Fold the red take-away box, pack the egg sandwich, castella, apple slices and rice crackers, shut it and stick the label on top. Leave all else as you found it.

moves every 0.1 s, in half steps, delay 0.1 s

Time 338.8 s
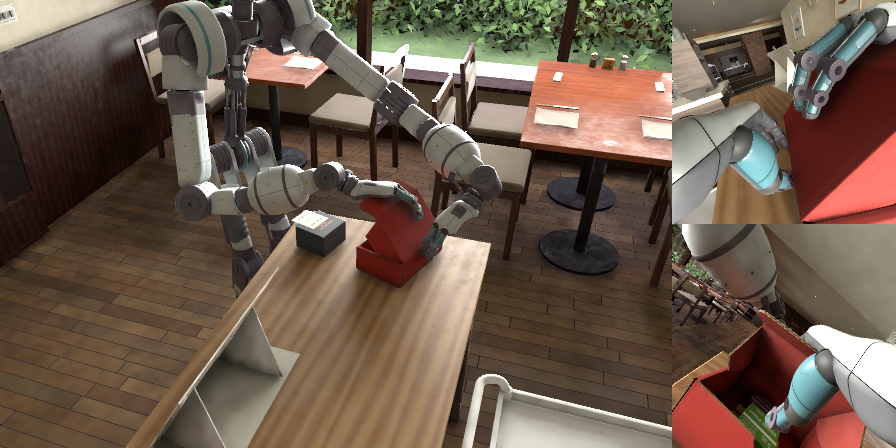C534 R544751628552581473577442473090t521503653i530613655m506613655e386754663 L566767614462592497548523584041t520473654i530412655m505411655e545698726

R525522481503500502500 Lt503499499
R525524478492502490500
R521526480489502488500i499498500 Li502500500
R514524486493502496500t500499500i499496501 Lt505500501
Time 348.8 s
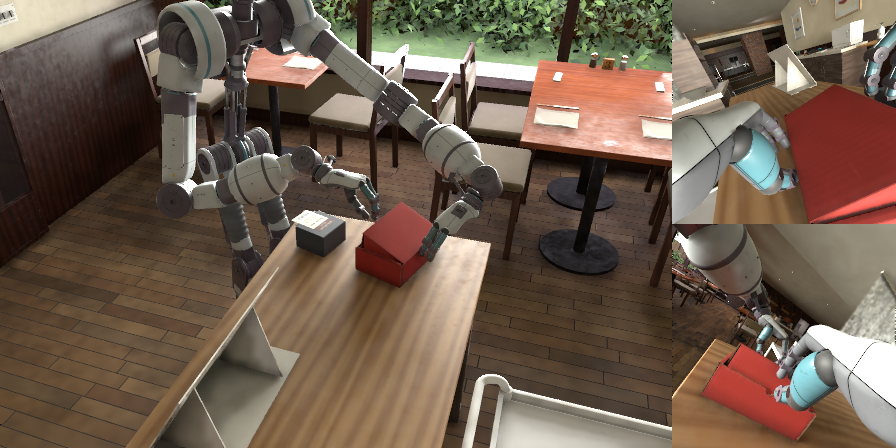C534 R520749640543585469568447449018t521541653i530575655m505583657e371756670 L566767613462592497548523584040t524472653i532413655m505411655e544698725

R563450456522498532500 Lt499500500
R567476454518498527500m500498499 Li499500500
R558502460514500519500e587470460
R544512467509500511500e556478475
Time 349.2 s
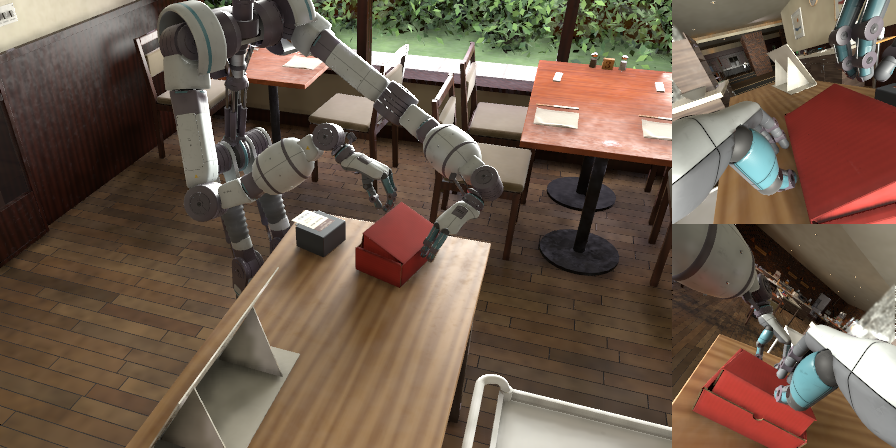C534 R531739632523596483578471444014t521541653i530575655m506575655e397750656 L566767613462592497548523584041t522472653i530412655m505411655e544698725

R525514481504500505500
hold
hold
L500500500
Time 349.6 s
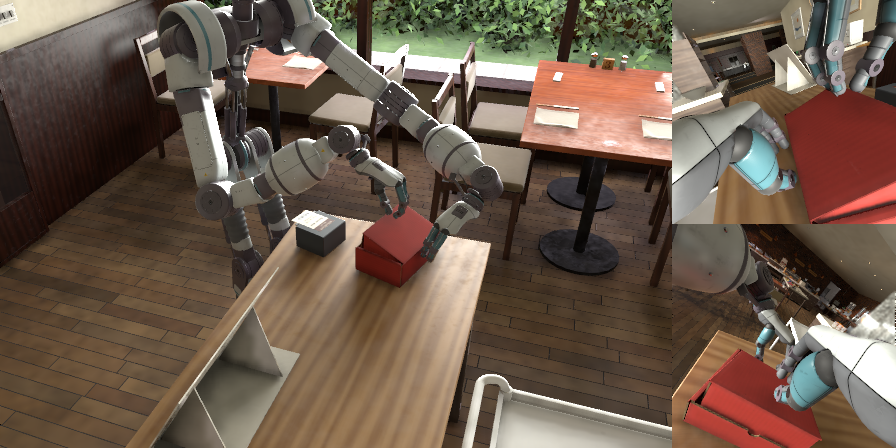C534 R537741628518598487579478443013t521541653i530575655m506575654e405747653 L566767613462592497548523584041t522472653i530412654m505411655e544698725

R500504500
R505524496
R509542494
R504548498
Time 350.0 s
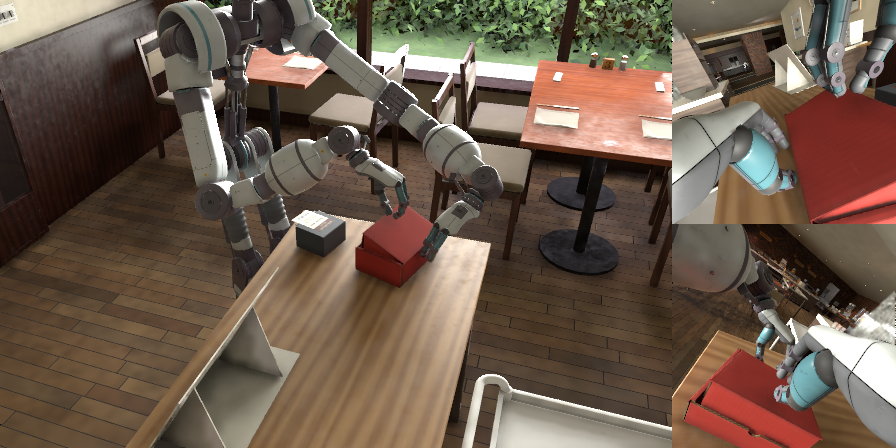C534 R538743628518597487579478443013t521541653i530575655m506575654e404747654 L566767613462592497548523584041t522472653i530412654m505411655e544697725

R495542504
R490538508
R491534506
R495530504
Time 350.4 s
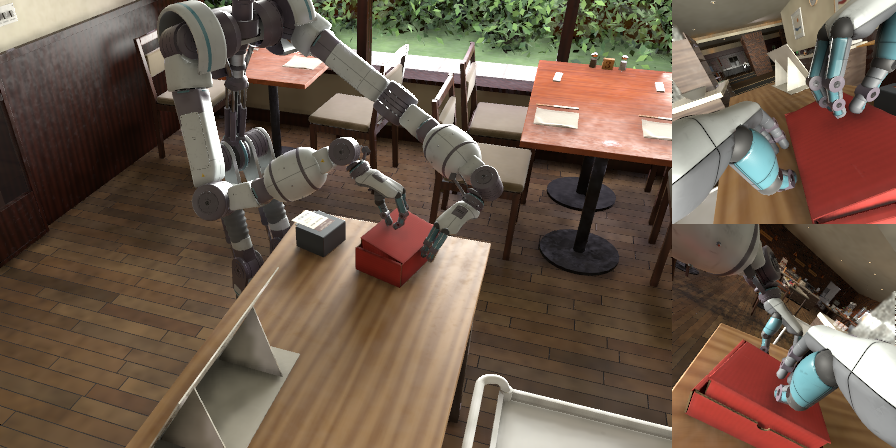C534 R537752628518597487579478443012t521542653i530575655m506575654e401749656 L566767613462592497548523584041t522472653i530412654m505411655e544697725

R497528501t500498500
R498524499
R498520499
R500514500
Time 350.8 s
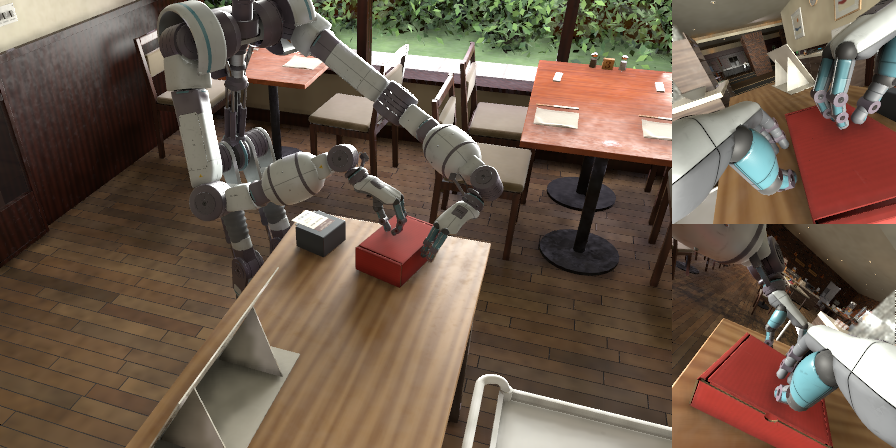C534 R537757629518597487579478443012t522542653i530575655m506575654e398750658 L566767613462592497548523584041t522472653i530412654m505411655e544698725

Rt500498501
Rt499497501
R500504500
hold
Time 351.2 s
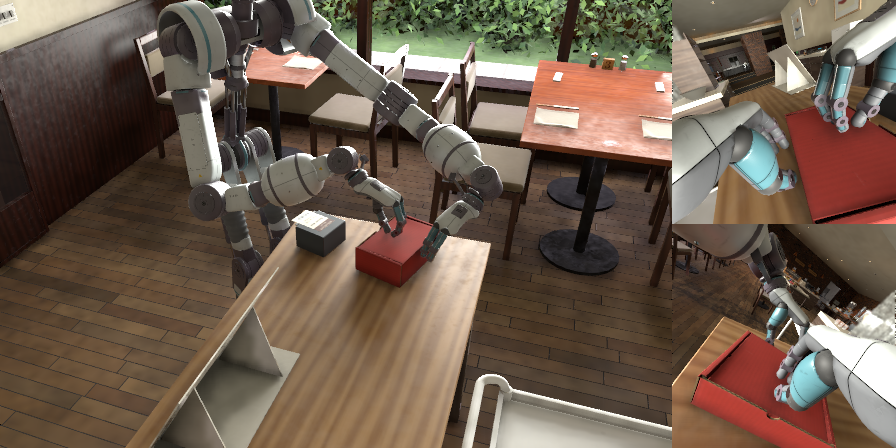C534 R537758629518597487579478443012t522543653i530575655m506575654e398750658 L566767613462592497548523584041t522472653i530412654m505411655e544697725

hold
R500476500t499496501 L515468503501500498500t499498500i500501500m500502500
R494450501498500499500t499494501i500502499m500502500 L529436507501500496500t499495500i500505500m500505500e530472523
R476434510492498490500t500493500i500505499m500505500 L539410521501498488500t500495500i500508500m500505500e550468558
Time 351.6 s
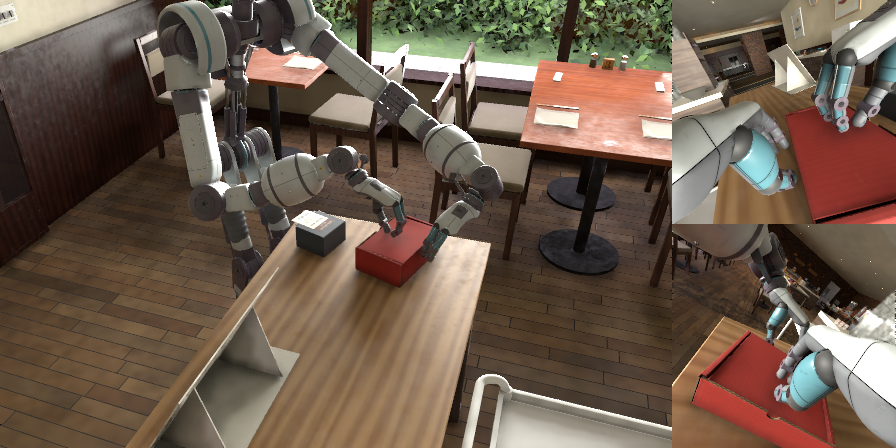C534 R536757629518598487579478443014t521541653i530575655m506575654e398750658 L567766614462592498549522585040t522472653i530412654m505412655e545697725

R451446523487496479500t500493500i500508500m500508500e431508499 L533414541502498479500t500495500i500505500m500505500e557474587
R429466530483494474500t501493499i500509500m500509500 L531418557502498475500t500495500i500505500m500505500e562478602
R419474530480494469500t501496500 L535412560502496472500t500496500m500505500
R417484531481494468500i500503500 L546428567502496475500t500497499m500501499
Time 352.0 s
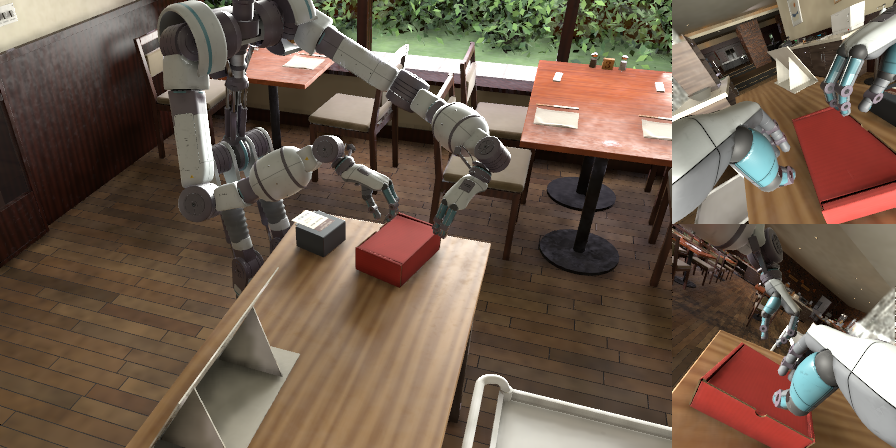C534 R529746632530593480577464447030t521533653i530583654m506583654e387751658 L575749621475597498550515585026t521466653i530419655m505419655e556691741

R418490532481494468500t500499500 L554454577502498479500t501490497i500507498m500504499
R421488531481494468500 L564470584501498484500t500499500i500501500m500501500
R422486534479494467500 L568478585502498487500t500494499i500504499m500503500e525476577
R420488533479494467500 L567486586502498487500t501490497i500506498m501504499e521474572
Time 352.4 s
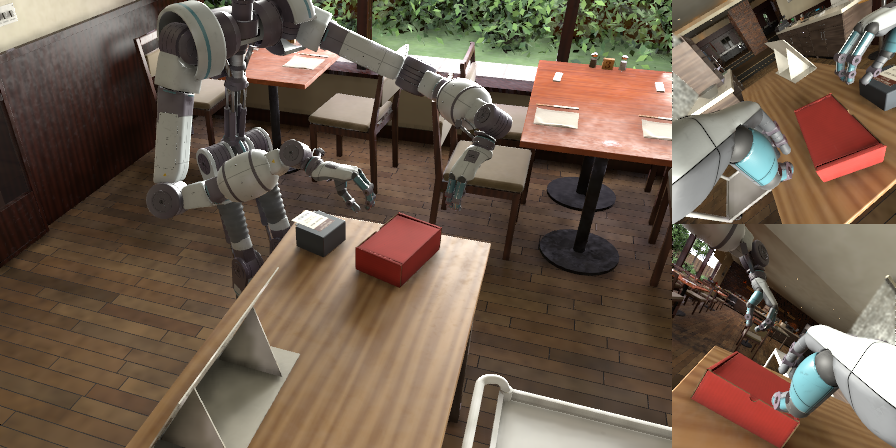C534 R513741638551581470568441457035t522530653i530586654m506586654e359753668 L586737636491600499550506587014t522458652i530425654m505423654e565686760

R424490531480494469500 L562486580502500487500t499503501i500497501m500499501
R451494520486496481500 L540488551501500491500m500497501
hold
Lt500503501m500499500
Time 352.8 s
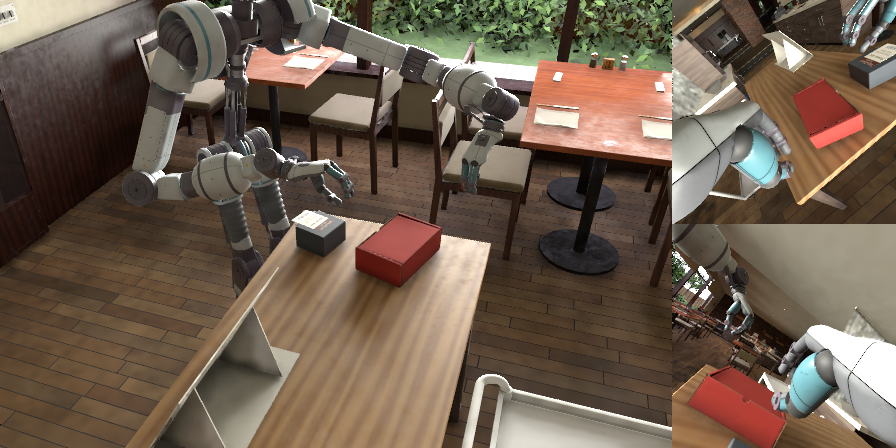C534 R499738644566565463557424468035t521530653i530586654m506586654e338751685 L599733652500600499549501587016t521459653i530423654m506423654e568682773

L503504495
hold
L499498502
R497498505 L498496503
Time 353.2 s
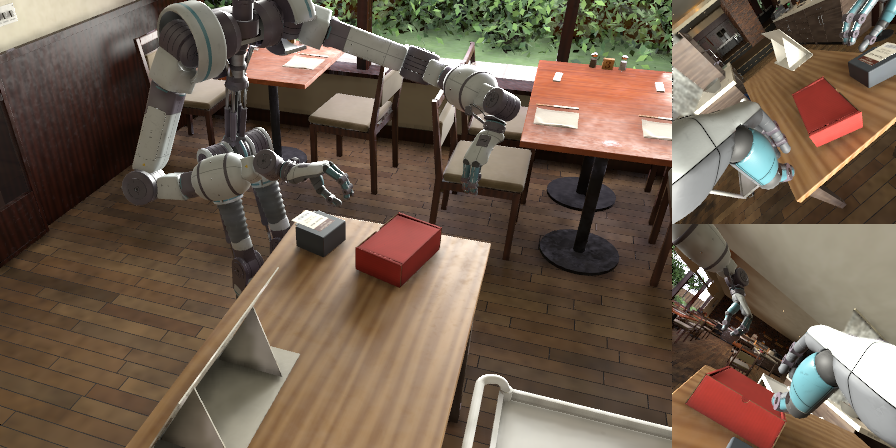C534 R500739643566565463556424468035t521530653i530586654m506586654e338751686 L599734651500600500549500587020t521462653i530422655m506422655e568681773

R498498503 L499498502
hold
hold
hold
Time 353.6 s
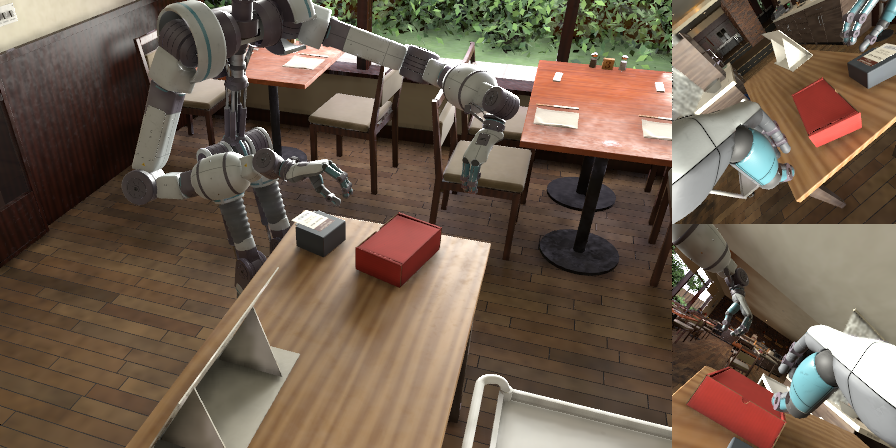C534 R499738644566565462556424469035t521530653i530586654m506586654e337751686 L599733652500600500549500587020t521462654i530422655m506422655e568681773

hold
B496500499
B485499495
B470499489
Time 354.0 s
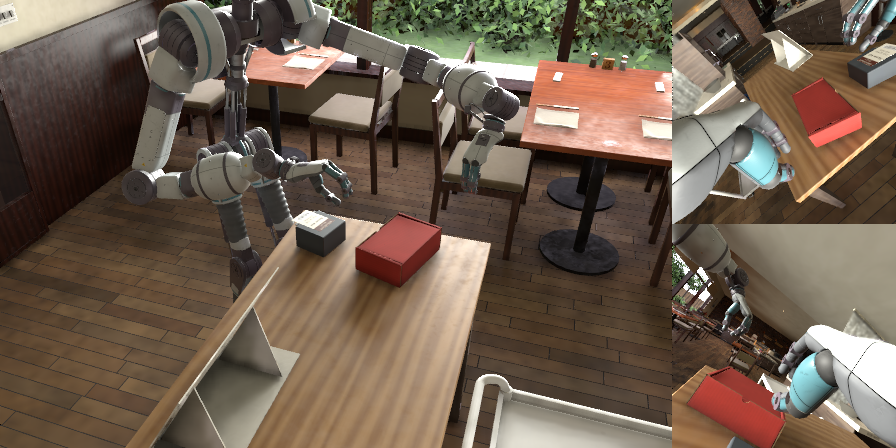C534 R499738644566565462556424468035t521530653i530586654m506586654e337751687 L599734651500600500549500587020t521462654i530422655m506422655e568681773

B455498484
B445498481
B440498479
B441498479
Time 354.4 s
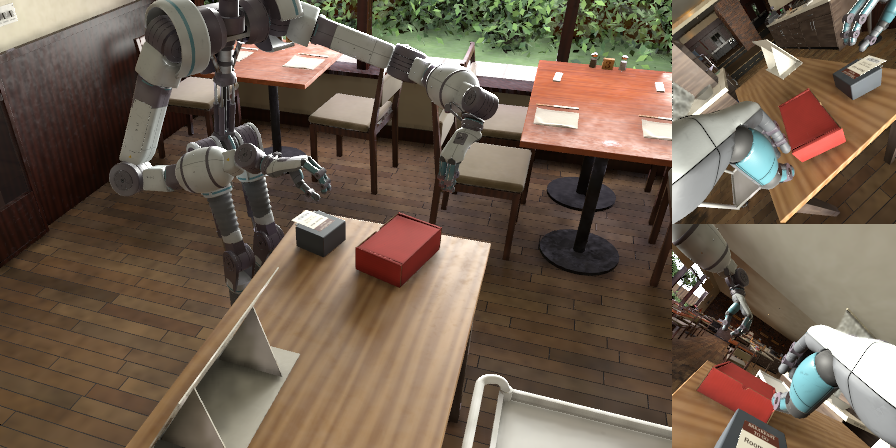C534 R479738653565565459555424466035t521530653i530586654m506586654e323751700 L579733656500600500553500585020t521462654i530422655m506422655e557681777

B448498482
B459498486
R505504496 B474499491
hold
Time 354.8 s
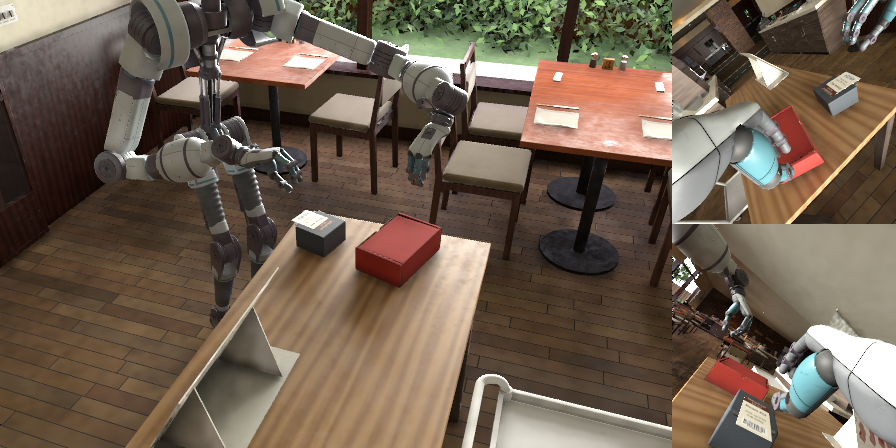C534 R459738664563564456553423463035t521530653i530586654m506586654e304751720 L559733662500600500557500582020t521462654i530422655m506422655e542681785

hold
hold
hold
hold
